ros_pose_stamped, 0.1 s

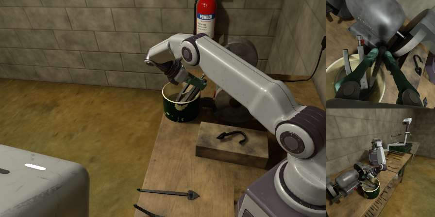R 480 -122 150, -36 -70 -62, -92 36 14, 14. Camera -63 363 698, 64 -37 -68, -55 -83 -6
pose: {position: {x: 0.4801, y: -0.1220, z: 0.1501}, orientation: {x: 0.534, y: -0.725, z: 0.193, w: 0.389}}
gripper: {position: 0.0136}

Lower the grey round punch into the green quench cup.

pose: {position: {x: 0.4799, y: -0.1211, z: 0.1432}, orientation: {x: 0.535, y: -0.726, z: 0.192, w: 0.387}}
gripper: {position: 0.0000}
